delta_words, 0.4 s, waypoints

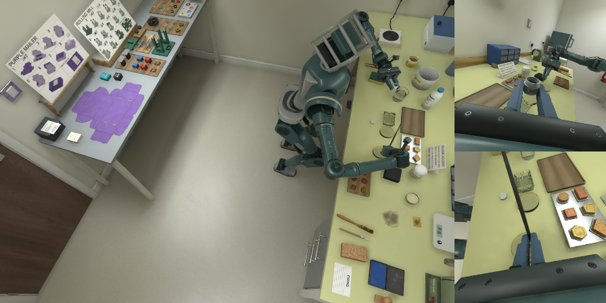R 757 1311 679, 24 70 68, 94 -1 -33, 4. L 827 1209 1004, 11 6 -99, -99 0 -11, 24. Base. Camera 2184, -7 88 47, 100 8 0

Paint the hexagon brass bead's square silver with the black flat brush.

R right 62 up 22 near 24 tipaway 0 close 4 L right 0 close 24 B500500500
